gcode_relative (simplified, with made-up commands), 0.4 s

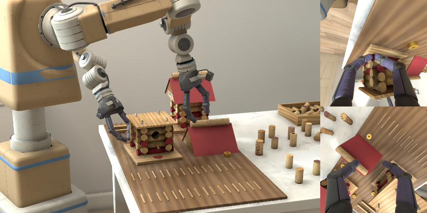R 448 -293 145, 19 -16 -97, -95 -26 -14, 56, tips 0 -43 146, 0 29 147. L 298 -97 46, 10 -63 -77, 99 15 1, 4, tips 0 11 146, 0 -10 146. Base. Camera -611 -1517 658, 57 77 -29, 80 -60 -1

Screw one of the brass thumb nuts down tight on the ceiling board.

T1 G91 G1 X32.6 Y-37.4 Z-12.9 A4.9 B3.8 C-15.0 S34.6
T1 M100 (thumb) 0.0 14.4 0.0
T1 M100 (index) 0.0 0.2 0.1
T2 G91 G1 X1.1 Y-1.7 Z-6.1 A0.0 B0.0 C0.0 S3.9
